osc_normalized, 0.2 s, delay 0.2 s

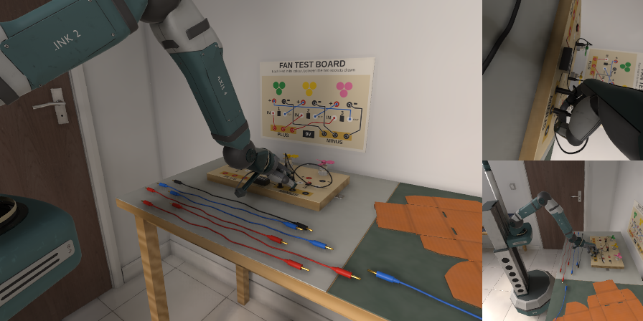R 643 -317 43, 28 -74 -61, 94 33 4, 0, tips 16 37 106, 18 56 109, 7 45 62. Base. Camera -124 -415 364, 90 30 -31, 31 -95 -3

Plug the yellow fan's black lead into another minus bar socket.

[0.002, 0.002, -0.026, 0.016, 0.002, -0.010, 1.00, 0.000, 0.000, 0.000, 0.000, 0.000, 0.000, 0.000, 0.000, 0.000, 0.000, 0.000, 0.000]
